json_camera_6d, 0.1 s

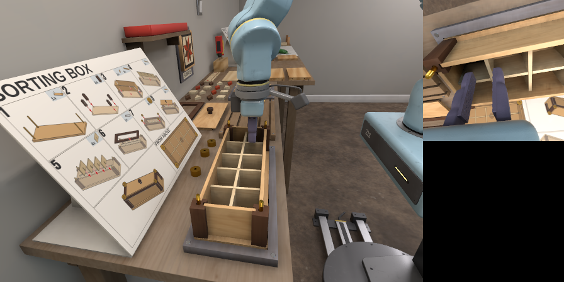R 89 -12 507, 7 89 46, -23 46 -86, 25. Base. Camera 297, -7 -89 -46
{"arm": {"position": [0.089, -0.012, 0.507], "rotation": [0.971, 0.041, -0.234, -0.226, 0.459, -0.859], "gripper": 0.025}, "base": [0.000, 0.000, 0.000]}

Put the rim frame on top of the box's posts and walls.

{"arm": {"position": [0.082, -0.050, 0.520], "rotation": [0.934, 0.101, -0.344, -0.351, 0.450, -0.821], "gripper": 0.025}, "base": [0.000, 0.000, 0.000]}
